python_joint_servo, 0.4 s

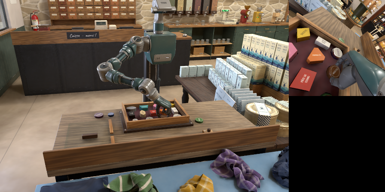R joints 57 50 -68 93 94 -59 -44, 535 -126 46, 0 0 -100, 25 97 0, 24, tips 15 19 124, 16 72 125, 6 45 62, -10 43 56, -22 41 51. Torso joints 742. Base. Camera 1646 -576 699, -88 26 -40, 28 96 1
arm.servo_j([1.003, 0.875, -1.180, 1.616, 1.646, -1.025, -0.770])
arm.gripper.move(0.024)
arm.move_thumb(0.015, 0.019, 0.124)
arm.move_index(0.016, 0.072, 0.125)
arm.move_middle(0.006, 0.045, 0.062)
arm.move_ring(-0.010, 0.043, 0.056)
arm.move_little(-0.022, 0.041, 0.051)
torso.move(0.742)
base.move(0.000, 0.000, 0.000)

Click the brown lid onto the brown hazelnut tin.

arm.servo_j([0.997, 0.871, -1.181, 1.610, 1.643, -1.020, -0.775])
arm.gripper.move(0.008)
arm.move_thumb(0.020, 0.061, 0.108)
arm.move_index(0.021, 0.033, 0.108)
arm.move_middle(0.006, 0.045, 0.063)
arm.move_little(-0.021, 0.041, 0.052)
